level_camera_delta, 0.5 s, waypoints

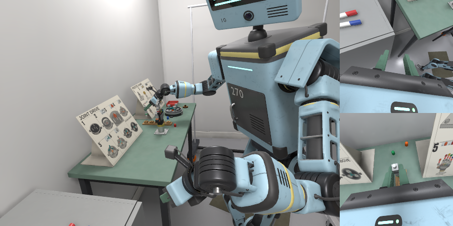R -208 433 1376, -74 66 9, 12 0 99, 14. L -22 381 430, -46 71 53, 75 0 66, 41. Base. Camera 1354, -2 33 94, 100 7 0

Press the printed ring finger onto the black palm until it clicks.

R559397441502417487486 L500500500 B500500500
